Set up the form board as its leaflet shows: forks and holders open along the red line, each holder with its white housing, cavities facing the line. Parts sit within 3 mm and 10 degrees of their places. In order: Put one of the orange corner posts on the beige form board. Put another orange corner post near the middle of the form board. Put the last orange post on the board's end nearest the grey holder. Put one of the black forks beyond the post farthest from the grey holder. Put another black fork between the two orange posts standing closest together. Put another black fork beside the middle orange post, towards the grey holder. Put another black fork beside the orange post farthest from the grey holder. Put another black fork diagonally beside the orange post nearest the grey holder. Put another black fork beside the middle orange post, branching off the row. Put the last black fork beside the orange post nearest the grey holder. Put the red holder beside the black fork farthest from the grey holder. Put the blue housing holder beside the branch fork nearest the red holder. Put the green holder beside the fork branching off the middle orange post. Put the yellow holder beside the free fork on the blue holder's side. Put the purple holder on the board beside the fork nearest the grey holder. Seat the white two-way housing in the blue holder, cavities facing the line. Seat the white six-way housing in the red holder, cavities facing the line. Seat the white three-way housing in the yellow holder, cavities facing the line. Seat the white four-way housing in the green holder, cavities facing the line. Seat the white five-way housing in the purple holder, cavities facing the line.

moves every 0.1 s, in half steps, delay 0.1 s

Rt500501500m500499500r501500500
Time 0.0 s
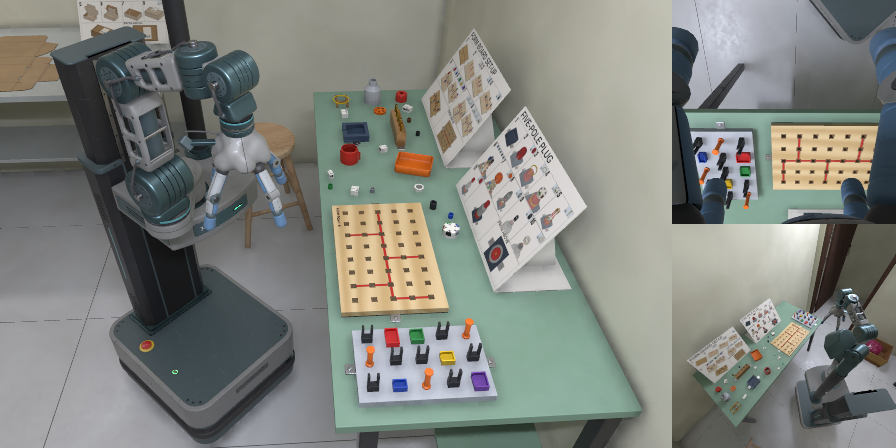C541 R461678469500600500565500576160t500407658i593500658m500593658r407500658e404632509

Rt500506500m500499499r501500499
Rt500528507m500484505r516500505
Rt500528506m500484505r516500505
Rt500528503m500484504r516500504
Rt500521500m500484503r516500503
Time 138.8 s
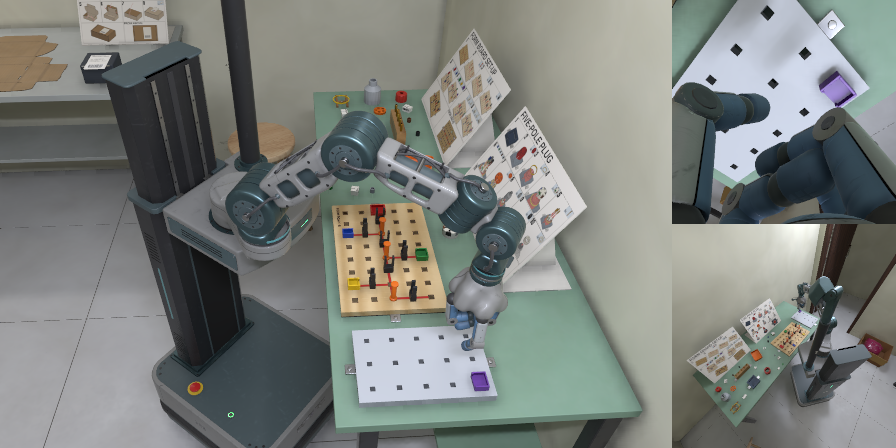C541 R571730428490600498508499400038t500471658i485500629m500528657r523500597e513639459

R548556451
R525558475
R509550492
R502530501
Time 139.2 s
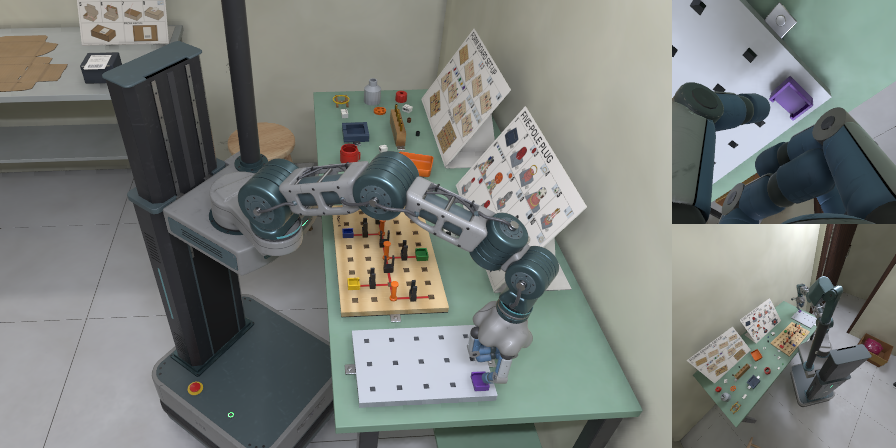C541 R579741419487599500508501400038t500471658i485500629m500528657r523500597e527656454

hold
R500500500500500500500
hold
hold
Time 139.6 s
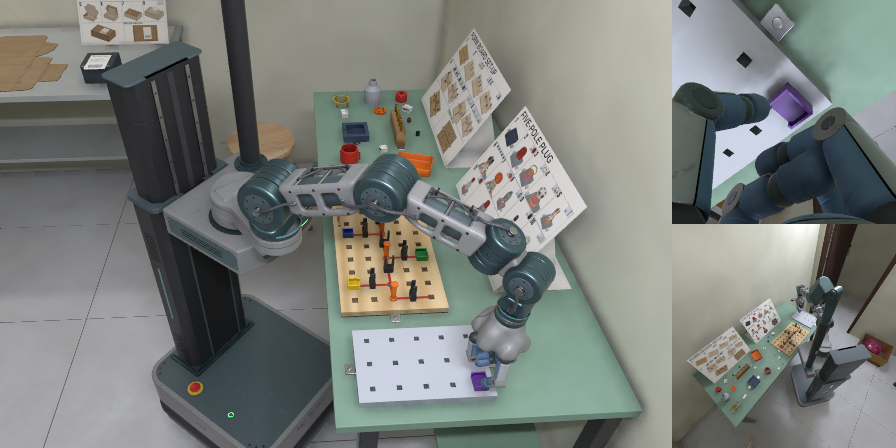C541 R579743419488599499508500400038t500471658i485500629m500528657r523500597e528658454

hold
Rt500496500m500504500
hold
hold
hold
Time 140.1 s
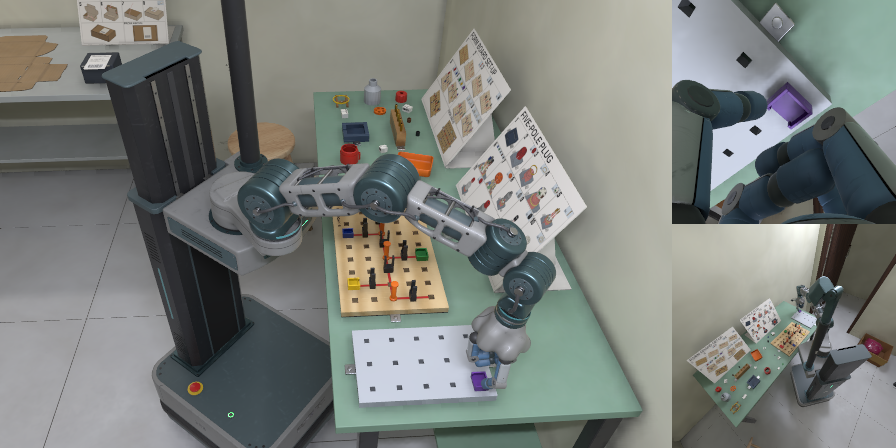C541 R579743419488599499508500400045t500468658i485500629m500531657r523500597e528658454

hold
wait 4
R503510499e499514496
R504522499
R503532499
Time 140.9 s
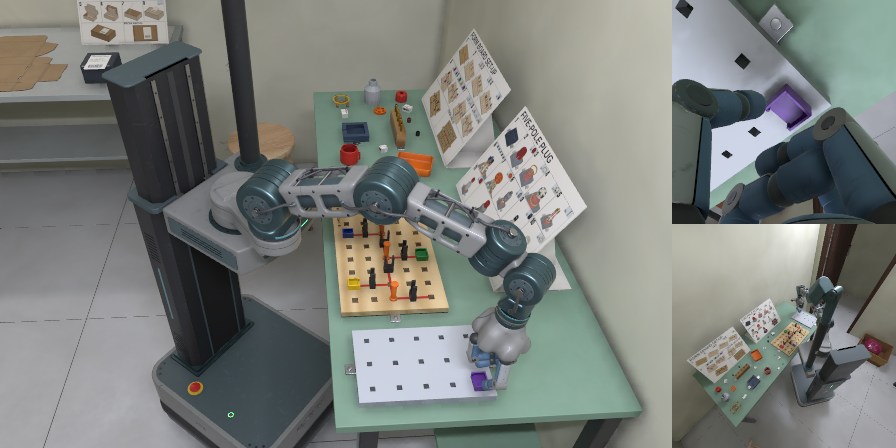C541 R580745419488599499508500400046t500467658i485500629m500532657r523500597e528659453

R502534501
R500528500
R501520498
R500510500
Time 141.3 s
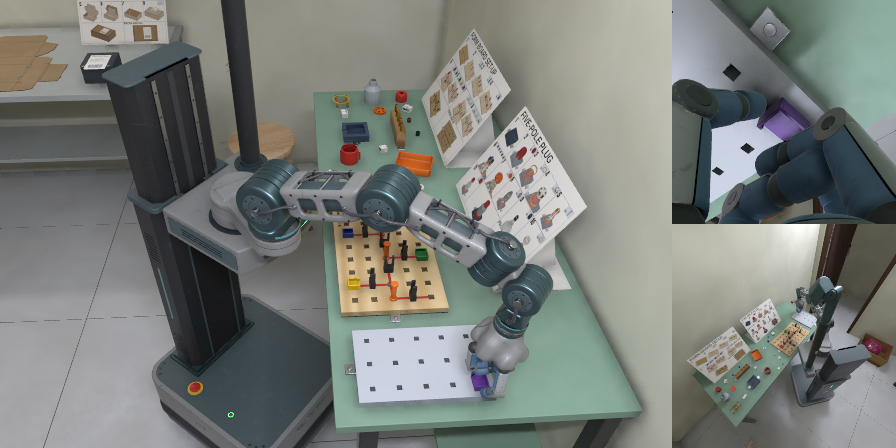C541 R580751419488599499508500400046t500467658i485500629m500532657r523500597e529663452

hold
hold
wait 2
Rt500506500m500494500
hold
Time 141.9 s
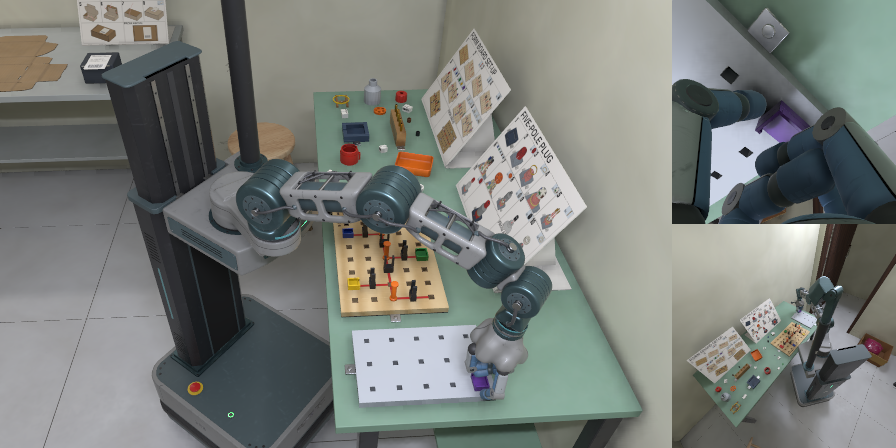C541 R580752419488599499508500400046t500468658i485500629m500532657r523500597e529663452

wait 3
Rm500499500
Rm500498500
Rt500501500
Rt500502500m500497500
Rt500502499
Rt500503499m500498499
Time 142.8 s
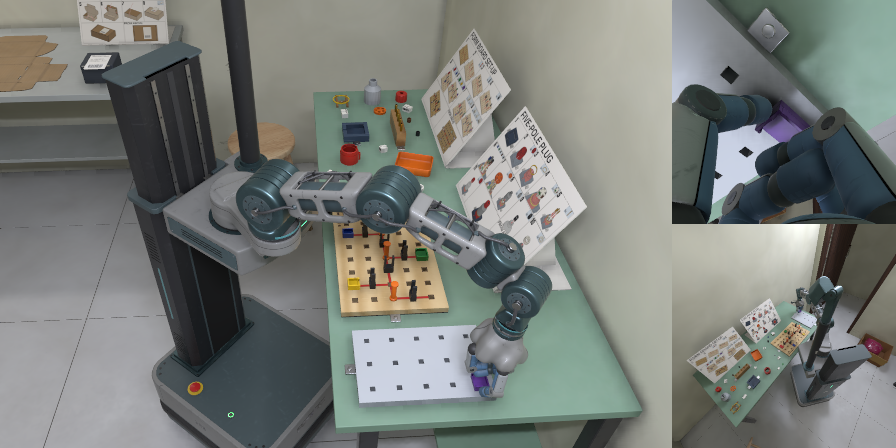C541 R580752419488599499508500400034t500473658i485500629m500526658r523500597e529663452

Rt500503498m500498498
hold
R500488500t500502499m500498498
R500464500t500501500
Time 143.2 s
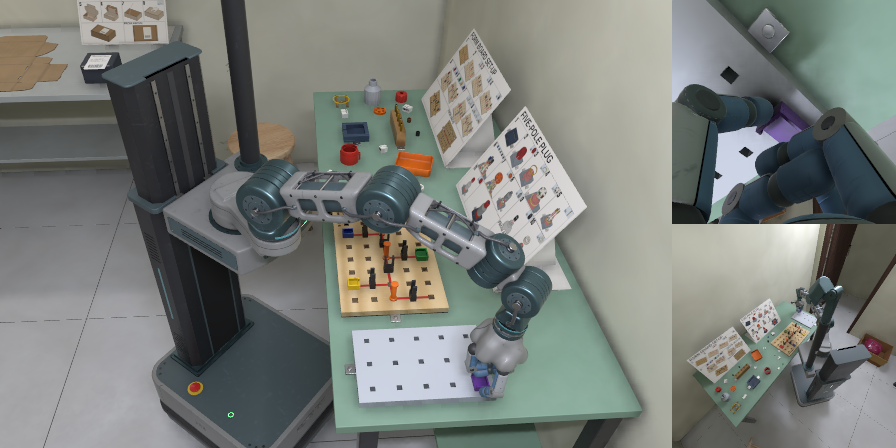C541 R580752419488599499508500400033t500475657i485500629m500527657r523500597e529663452

R495450515
R486454542
R476464574
R466476603500500500500
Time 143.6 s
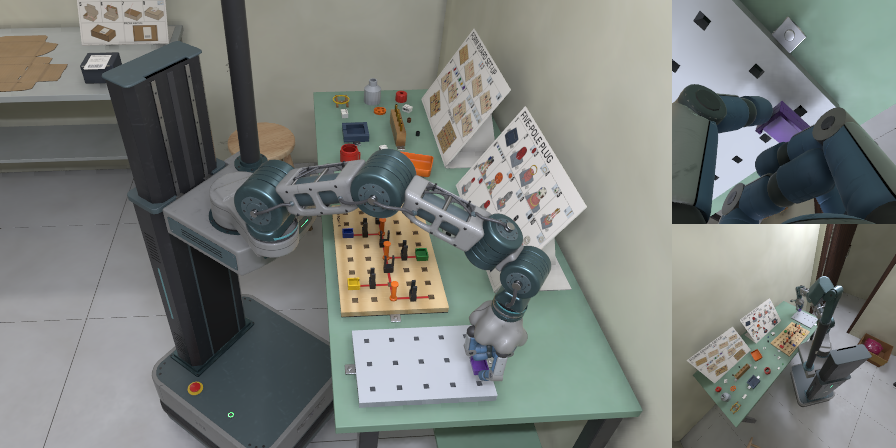C541 R578743425488599499508500400034t500474657i485500629m500527657r523500597e526656455

R461486618
R459494625
R461500626e465458549
R461504624e469468549
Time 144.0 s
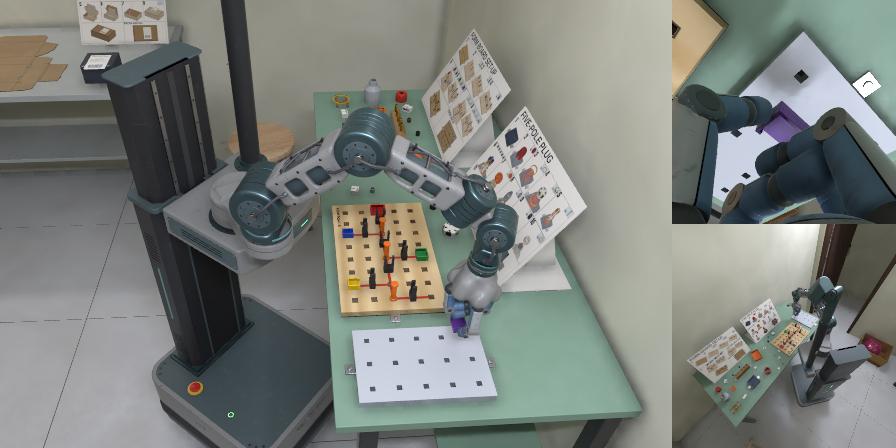C541 R570740450488599498508499400033t500474657i485500629m500527657r523500597e518641465

R462510614e479474546
R469516601502498501500e489484541
R477524575
R486532544
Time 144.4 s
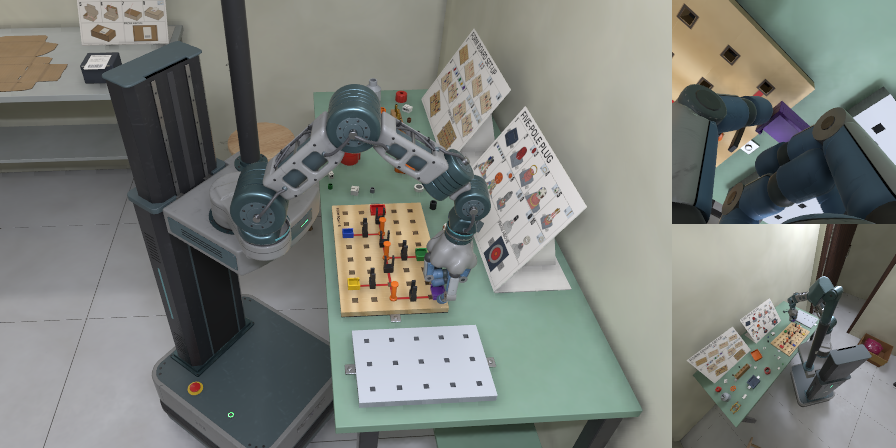C541 R563743473488599498509499400033t500474657i485500629m500527657r523500597e513635475

R493528521
R497514508
hold
R501500498
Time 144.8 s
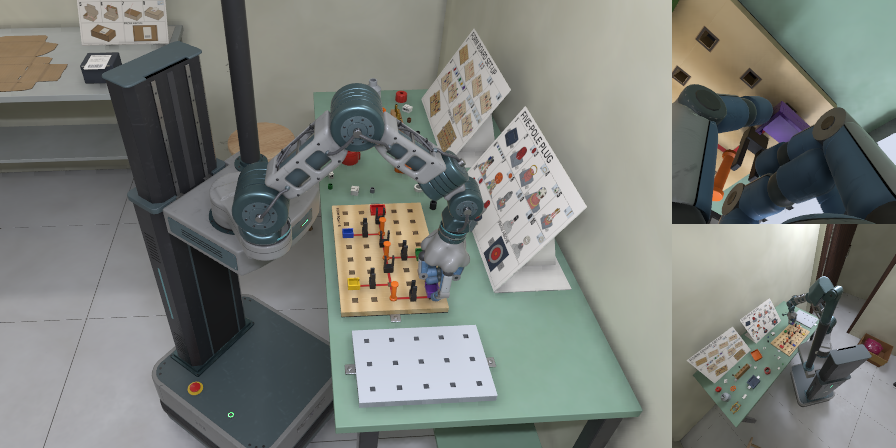C541 R562747477488599499508500400033t500474657i485500629m500527657r523500597e514636478

hold
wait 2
R499500502
R499500502500502500500
R499504502
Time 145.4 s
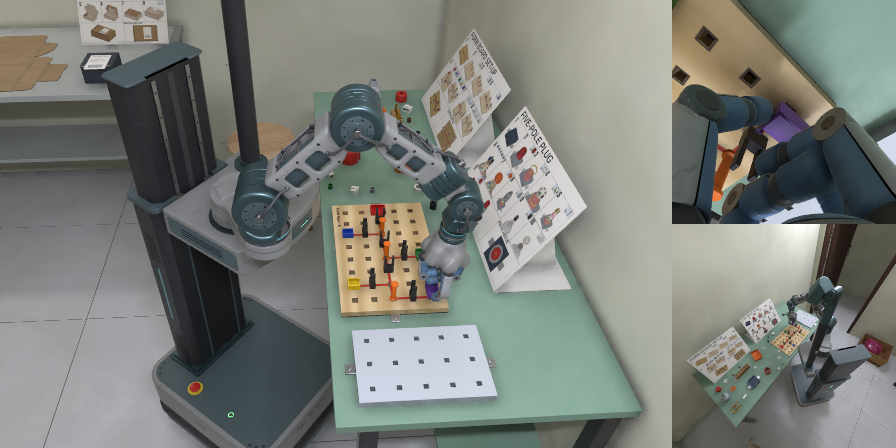C541 R562748477488599499508500400033t500474657i485500629m500527657r523500597e514636477

R499508502
R500510500
R500508500
hold
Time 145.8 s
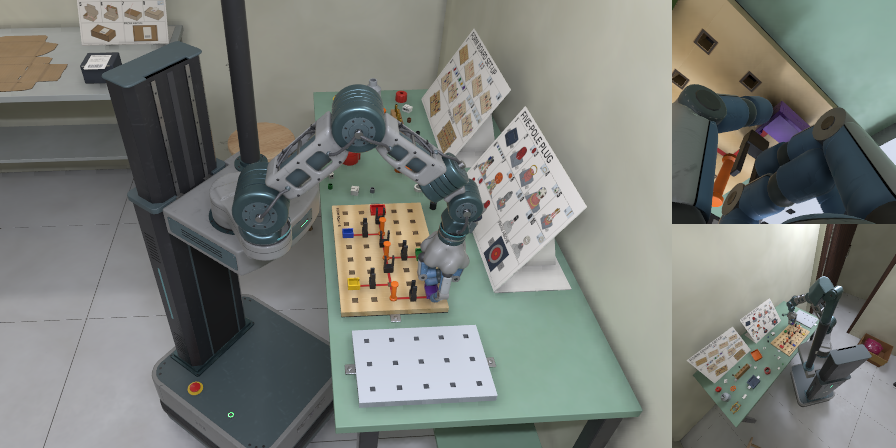C541 R562749477488599499508500400033t500474657i485500629m500527657r523500597e515637478

hold
R500500500
hold
hold
R500504500
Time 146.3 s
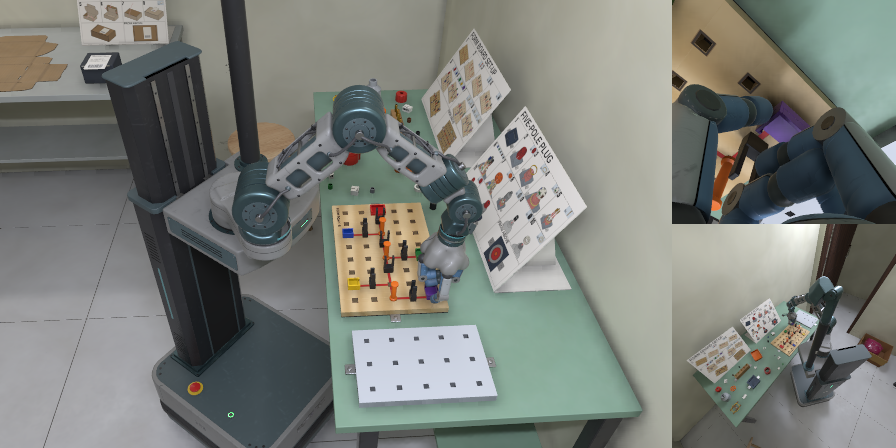C541 R562750477488599499508500400033t500474657i485500629m500527657r523500597e515637478

R500510500
R500514500
R500512500
hold
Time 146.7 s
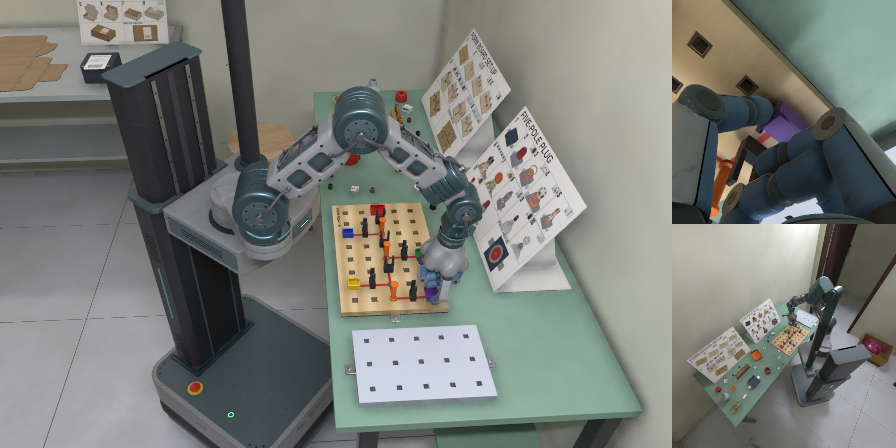C541 R562751477488599499508500400033t500474657i485500629m500527657r523500597e516638478

R502502501
hold
R500500500
hold
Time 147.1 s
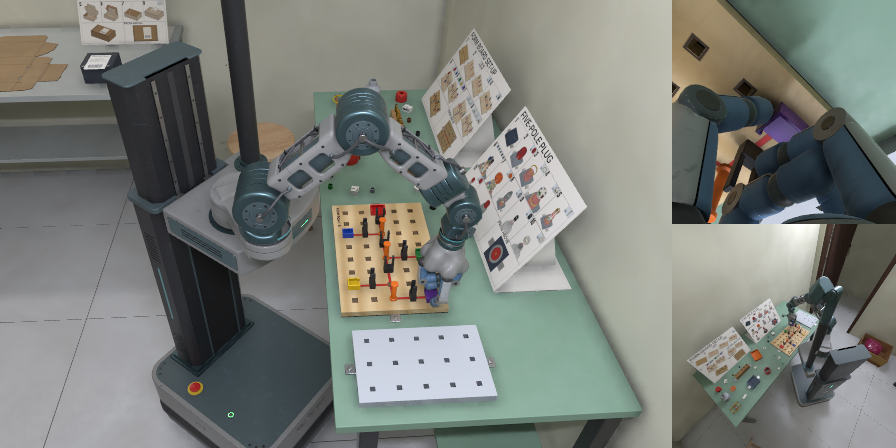C541 R562752477488599499508500400033t500474657i485500629m500527657r523500597e516639478

Rt500489500m500507500
Rt500488499
Rt500488499m500507499
Rt500499500m500502500
Rt500504501m500500501
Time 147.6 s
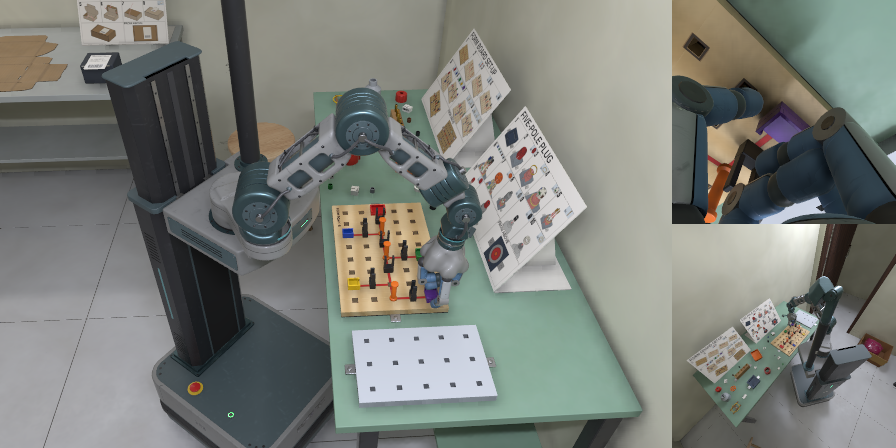C541 R562752477488599499508500400051t500463656i485500629m500533657r523500597e516639478

Rm500499501
hold
Rt500501500
hold
hold
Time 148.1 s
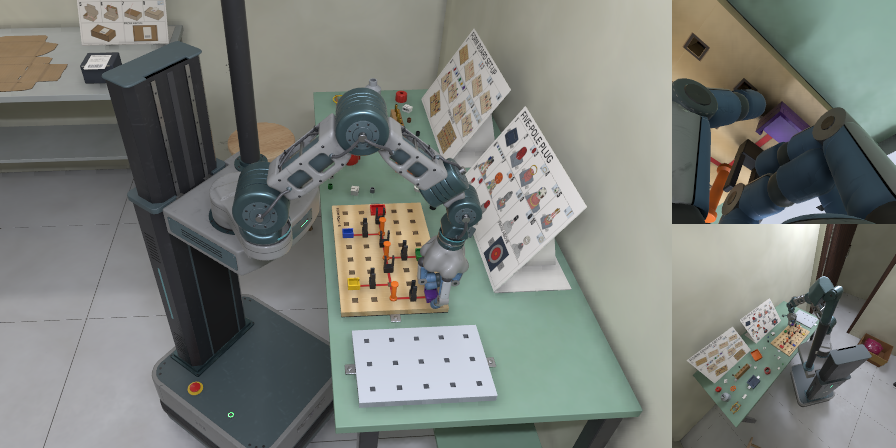C541 R562752477488599499508500400047t500467657i485500629m500533657r523500597e516639478

R500480500
R500458500
R500438500
R500428500
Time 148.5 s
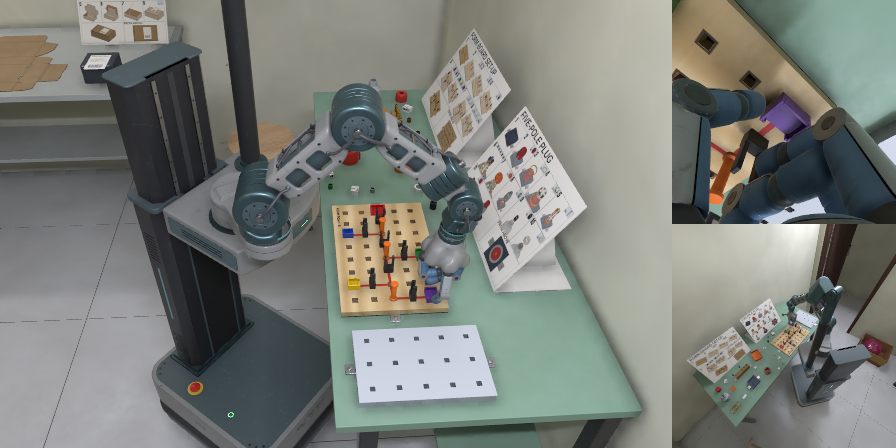C541 R562746477489599499508500400047t500467657i485500629m500533657r523500597e514636478

R500430500499500502500
R500442500
R500466500
hold
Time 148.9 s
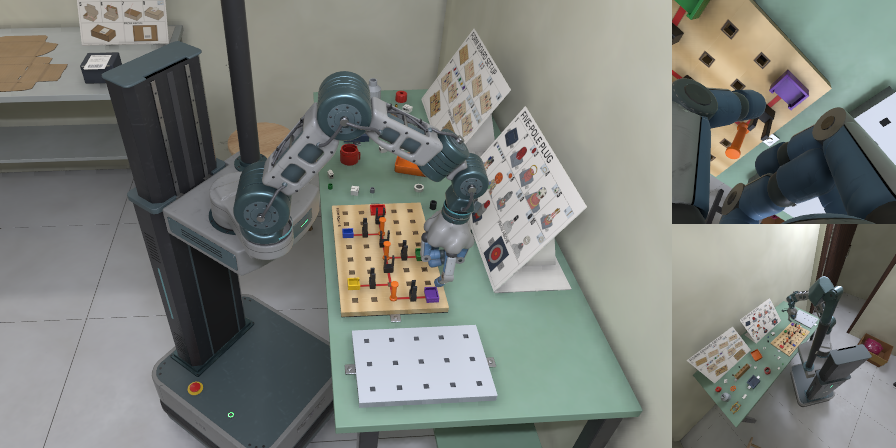C541 R562733477488599499508500400047t500467657i485500629m500533657r523500597e508631478

hold
R500500500
hold
B497500502
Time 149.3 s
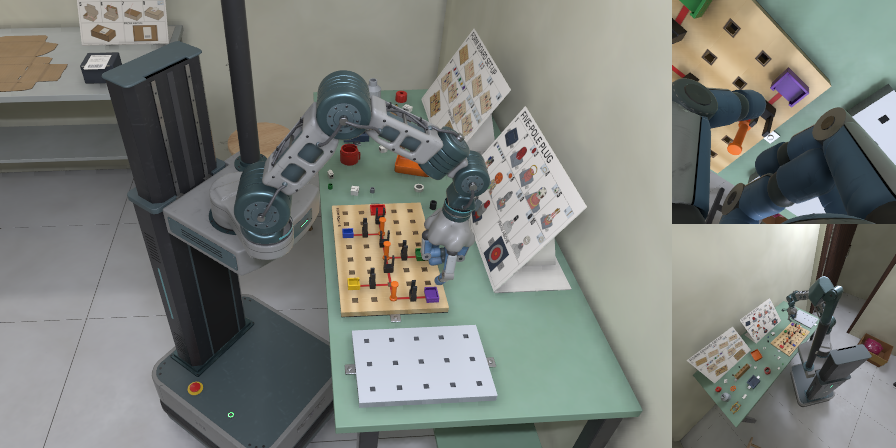C541 R562732477488599499508500400047t500467657i485500629m500533657r523500597e508630478

B489500507
B477500514
B465499520
B455499526
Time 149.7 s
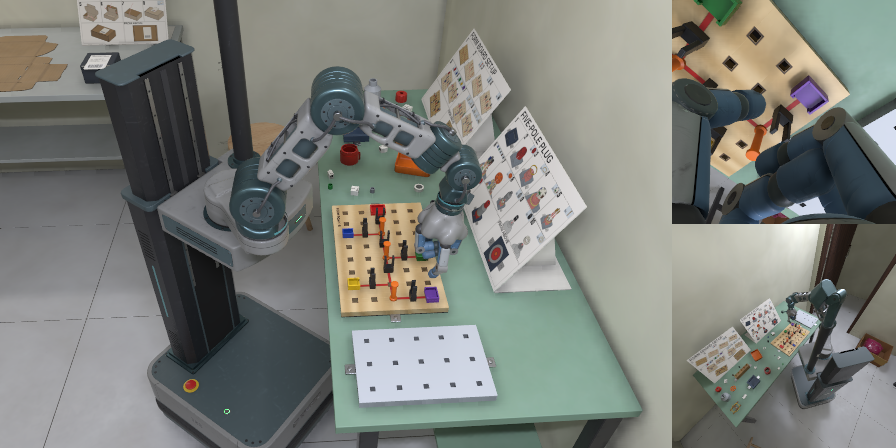C541 R557732485488599499510500401047t500467657i485500629m500533657r523500597e505630482

B447499529
B441498532
B438498535
R499500502 B438498534
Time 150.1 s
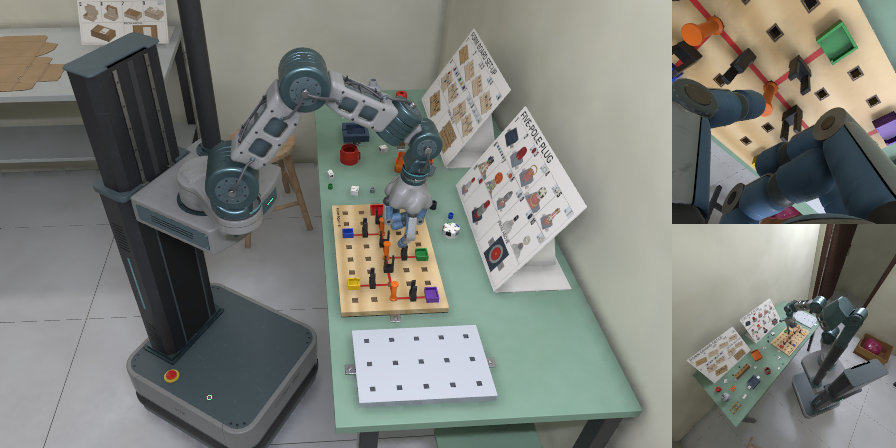C541 R540732510488599497520500402047t500467657i485500629m500533657r523500597e489630501

R500500500 B440498532
B445499530
B453499525
B462499521
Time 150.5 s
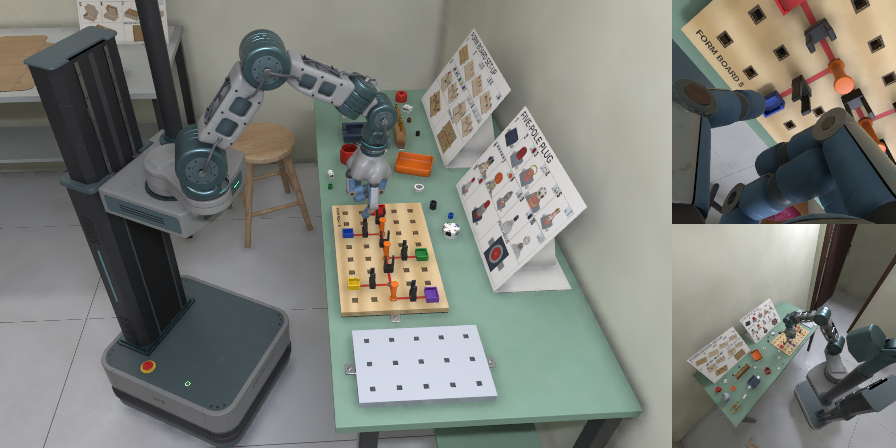C541 R519732535488599496529500404047t500467657i485500629m500533657r523500597e468630521

B473499516
R501500496 B485500508
B496500503
R503502497 B503500509
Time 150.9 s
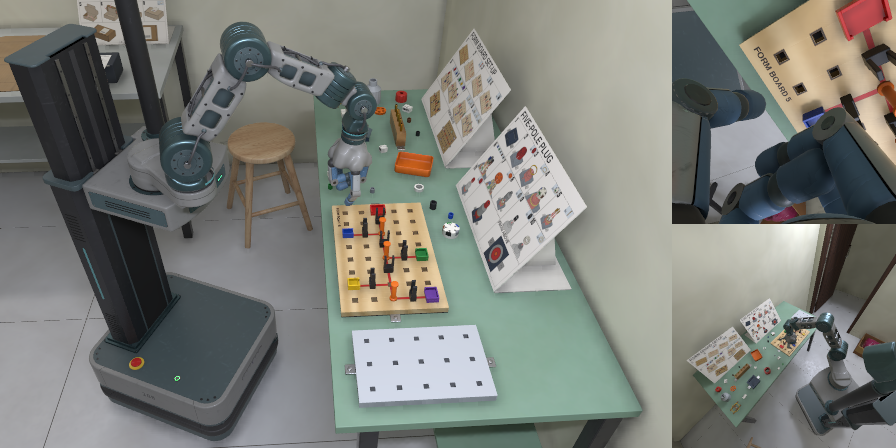C541 R510732544489599495533500406047t500467657i485500629m500533657r523500597e458630530

B507500521
B511500534
R499500502 B514500545
R501502503 B517501554
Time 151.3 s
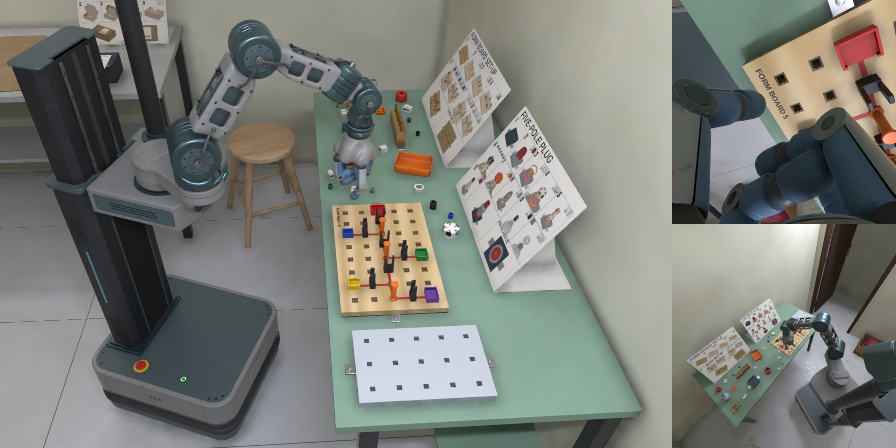C541 R514732552489599495540500408047t500467657i485500629m500533657r523500597e462630534

B520501562
B522501567
R500500500 B523501571
B524502576
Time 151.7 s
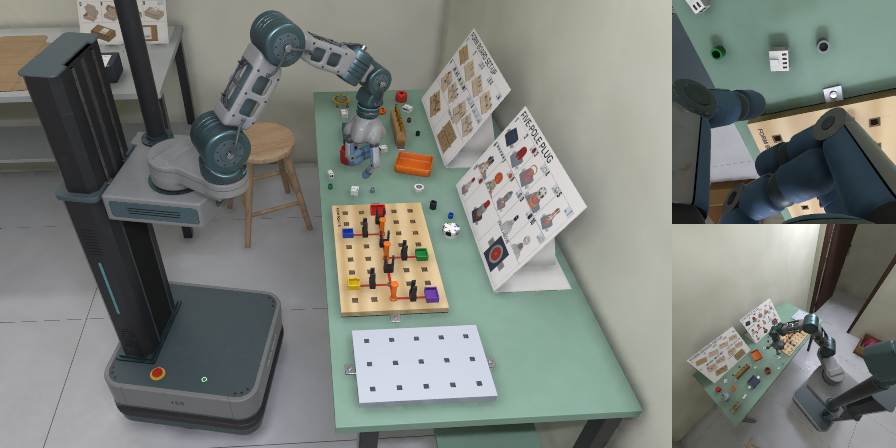C541 R520732576490599493557500418047t500467657i485500629m500533657r523500597e472630547

B524502578
B524502576
B524502573
B523502570
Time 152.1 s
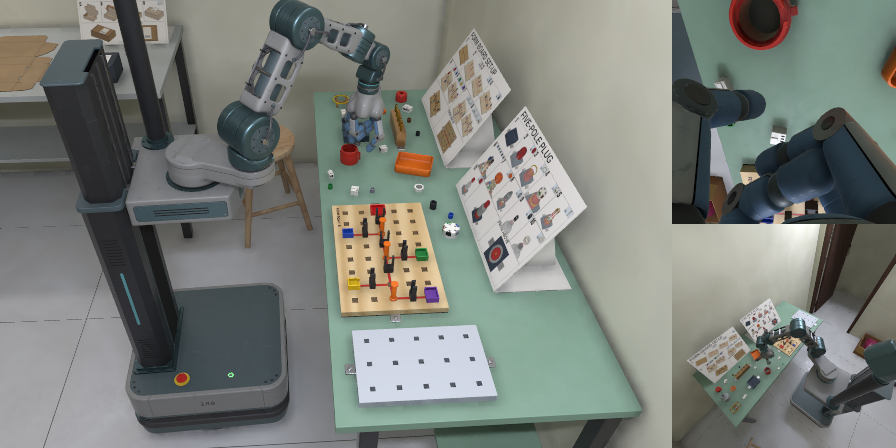C541 R521732607492599491575500433047t500467657i485500629m500533657r523500597e481630567

B521501563
B518501555
B515501548
B512501539
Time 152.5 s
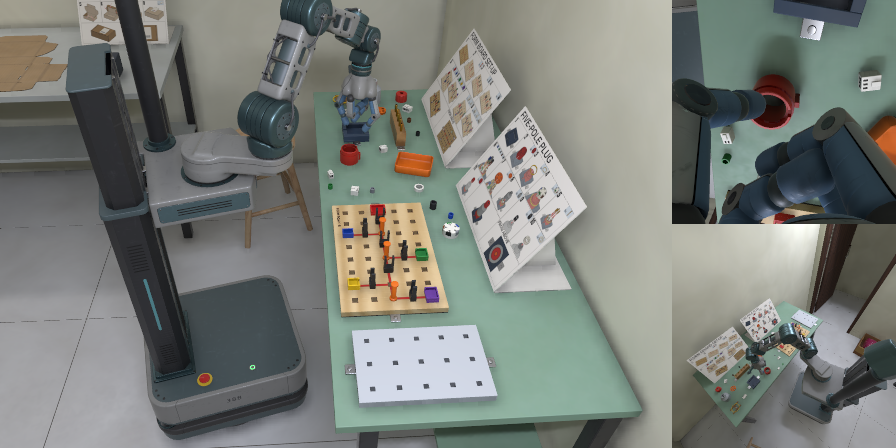C541 R517732631494599489586500449047t500467657i485500629m500533657r523500597e486630585

R501498498 B509501527
B506500515
R501500496
hold
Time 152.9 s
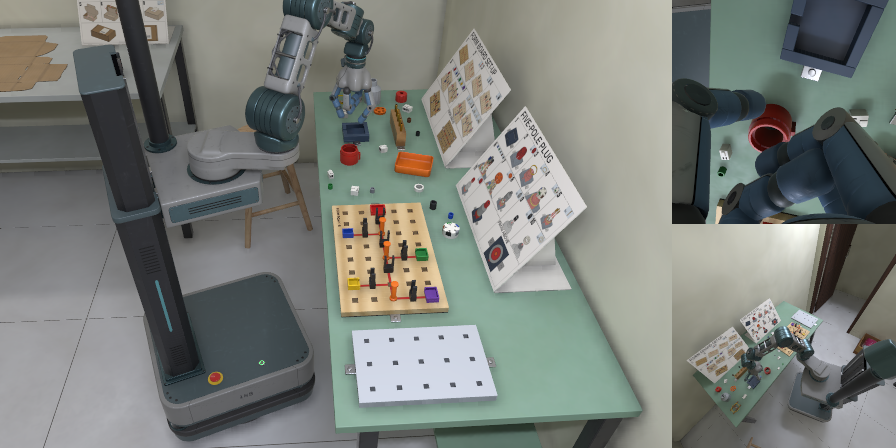C541 R515732640495599489589500455047t500467657i485500629m500533657r523500597e486630594

hold
hold
R490500473502490501500
R477500442503478499500
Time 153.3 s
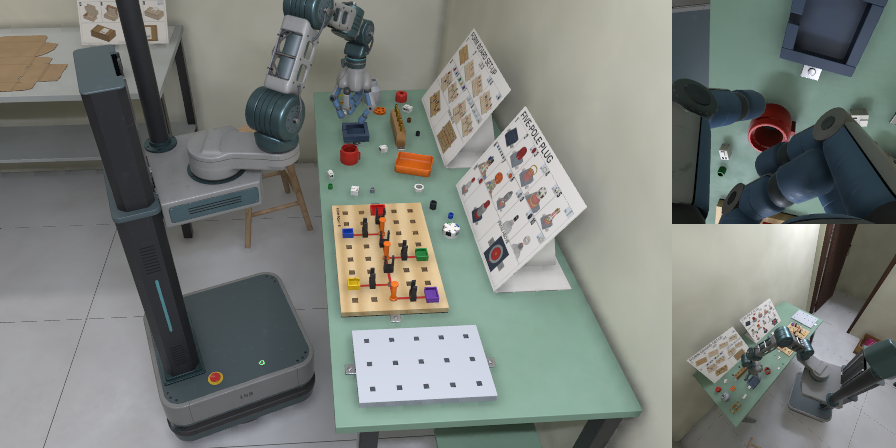C541 R515732639495599489590500456047t500467657i485500629m500533657r523500597e487630594

R467498409507458498500
R459500389509442497500
R453506379511434499500
R455516380510432501500
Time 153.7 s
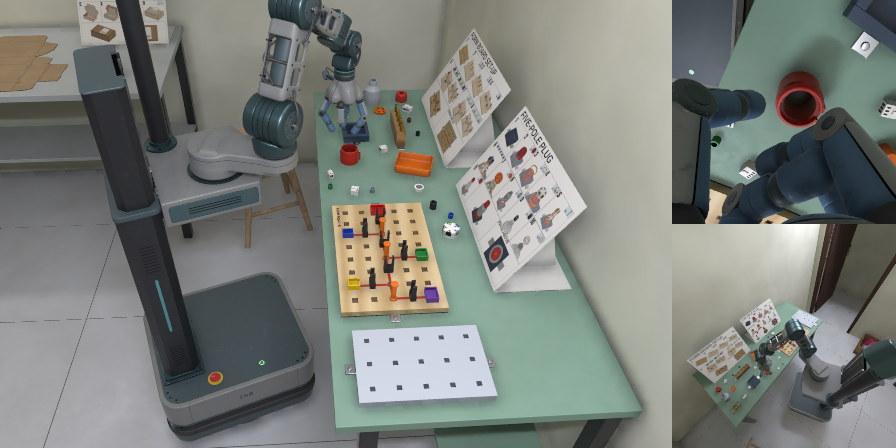C541 R507733619500600493599499488047t500467657i485500629m500533657r523500597e480624578

R464536400509440503500
R472554425508454503500
R482562458504474501500
R493556483e518518521
